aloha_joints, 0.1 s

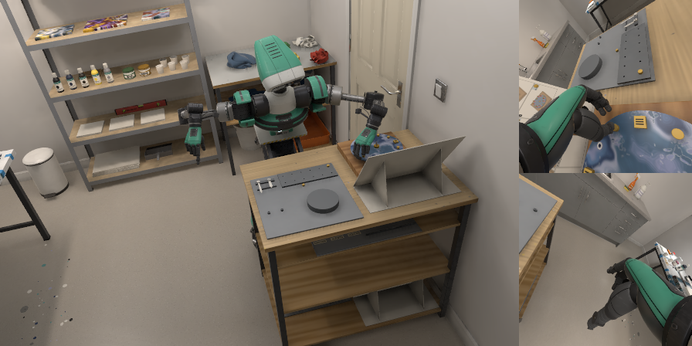R joints 118 106 -71 121 83 -90 32, 398 -476 177, 0 0 -100, 94 -35 0, 70, tips 15 -12 123, 16 102 125, 6 44 74, -10 40 66, -22 39 60. L joints 82 64 -50 95 101 -80 -32, 549 266 86, 0 1 -100, -50 87 1, 20, tips 15 -30 124, 24 -65 125, 7 -64 125, -10 -40 66, -21 -39 60. Torso joints 158. Base. Camera 2097 -416 1246, -80 10 -59, 21 97 -12
[1.428, 1.115, -0.869, 1.659, 1.771, -1.395, -0.558, 0.20, 0.015, -0.030, 0.124, 0.024, -0.065, 0.125, 0.007, -0.064, 0.125, -0.010, -0.040, 0.066, -0.021, -0.039, 0.060, 2.058, 1.857, -1.236, 2.106, 1.445, -1.563, 0.555, 0.73, 0.015, -0.012, 0.123, 0.016, 0.102, 0.125, 0.006, 0.044, 0.074, -0.010, 0.040, 0.066, -0.022, 0.039, 0.060, 0.158, 0.000, 0.000, 0.000]

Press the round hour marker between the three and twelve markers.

[1.434, 1.114, -0.863, 1.659, 1.776, -1.405, -0.553, 0.23, 0.015, -0.028, 0.125, 0.024, -0.064, 0.125, 0.007, -0.064, 0.125, -0.010, -0.040, 0.065, -0.021, -0.039, 0.060, 2.059, 1.856, -1.233, 2.106, 1.446, -1.566, 0.555, 0.73, 0.016, -0.012, 0.123, 0.015, 0.105, 0.124, 0.006, 0.044, 0.074, -0.010, 0.040, 0.066, -0.021, 0.039, 0.060, 0.158, 0.000, 0.000, 0.000]
